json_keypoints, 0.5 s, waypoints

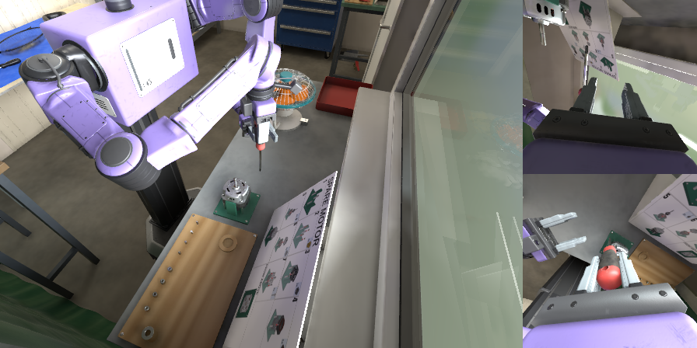R 465 -21 277, 0 1 -100, 74 -67 0, 33. L 445 68 175, 80 -60 -6, 60 80 -1, 46. Base. Camera 721 -513 755, -29 58 -76, 89 46 1
{"right": {"points": [465.0, -22.1, 396.9, 445.3, -3.7, 277.0, 484.9, -39.2, 276.8]}, "left": {"points": [348.6, 139.5, 181.9, 464.4, 94.5, 174.3, 424.9, 41.4, 174.8]}, "base": [0.0, 0.0, 0.000]}

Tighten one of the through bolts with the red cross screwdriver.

{"right": {"points": [444.6, -62.9, 371.8, 434.1, -63.5, 251.8, 454.4, -61.5, 251.8]}, "left": {"points": [348.7, 139.3, 181.7, 464.5, 94.3, 174.1, 425.0, 41.2, 174.6]}, "base": [0.1, 0.0, 0.000]}
